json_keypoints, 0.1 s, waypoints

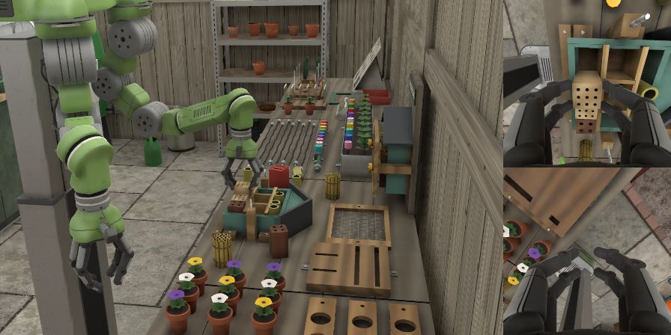R 293 -573 208, 1 1 -100, -71 -70 -1, 20, tips 19 -18 147, 18 18 147, -18 18 146, -18 -18 147. L 413 137 114, -1 0 -100, 100 0 -1, 40, tips 18 28 146, 18 -28 146, -18 -28 146, -18 28 146. Base. Camera 753 -1432 771, -18 92 -35, 98 18 -3
{"right": {"points": [292.0, -574.1, 327.7, 306.9, -559.3, 207.8, 278.6, -587.4, 207.5], "thumb": [18.8, -18.1, 146.8], "index": [18.4, 17.7, 146.5], "middle": [-18.4, 17.8, 146.5], "ring": [-18.4, -17.9, 146.6]}, "left": {"points": [413.9, 137.1, 233.8, 442.9, 137.3, 113.6, 383.0, 137.4, 114.0], "thumb": [18.3, 27.8, 146.2], "index": [18.4, -28.2, 146.0], "middle": [-18.4, -27.9, 146.2], "ring": [-18.4, 28.0, 146.3]}, "base": [0.0, 0.0, 0.000]}

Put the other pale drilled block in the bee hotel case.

{"right": {"points": [292.2, -574.4, 327.4, 307.2, -559.5, 207.6, 278.8, -587.8, 207.2], "thumb": [18.8, -18.3, 146.9], "index": [18.4, 18.0, 146.6], "middle": [-18.4, 18.1, 146.6], "ring": [-18.4, -18.4, 146.6]}, "left": {"points": [413.6, 136.8, 215.7, 435.9, 136.9, 95.6, 390.4, 137.3, 95.8], "thumb": [18.3, 19.2, 144.2], "index": [18.4, -13.5, 142.3], "middle": [-18.4, -12.3, 142.4], "ring": [-18.4, 12.0, 141.9]}, "base": [0.1, 0.0, 0.000]}
